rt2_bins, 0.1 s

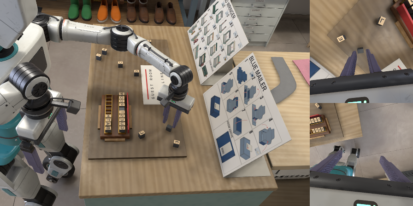R 329 -212 1177, 0 0 -100, 0 -100 0, 128. L 612 151 944, -1 -1 -100, -97 23 0, 32. Base. Camera 639 -565 1893, -9 64 -76, 96 25 10

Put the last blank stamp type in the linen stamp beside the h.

0 128 128 128 128 128 128 0 128 128 128 128 129 127 191 128 128 128
